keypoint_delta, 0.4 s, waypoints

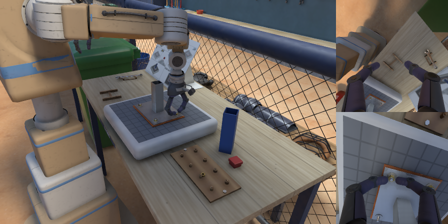R 34 520 894, 0 100 0, -72 0 -70, 15, tips 0 -16 130, 0 15 131. L -431 348 1264, 0 100 0, 31 0 95, 57, tips 0 37 146, 0 -36 146. Base. Camera 599, 0 50 87, 100 1 0

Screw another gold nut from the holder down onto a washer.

R499500500474501500528501500t500507500i500495500 L500500500t500500500i500500500 B500500500
